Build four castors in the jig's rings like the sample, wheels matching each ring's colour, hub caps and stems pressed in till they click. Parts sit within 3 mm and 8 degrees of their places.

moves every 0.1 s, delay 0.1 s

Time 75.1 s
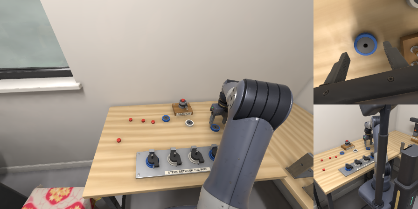C539 R583637379500600499599500511066e554545308

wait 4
R500499499
hold
hold
R499508499
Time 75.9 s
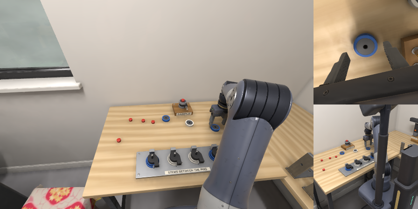C539 R583637379500600500599500511066e554545308

R499516498
R500518499
R500516499
R500510499
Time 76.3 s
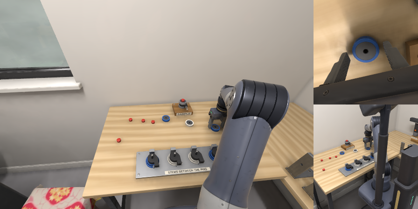C539 R583644379500600500599500511066e555546309

hold
hold
R500499499500500500460
R500499499500500500460
R500499499500500500460
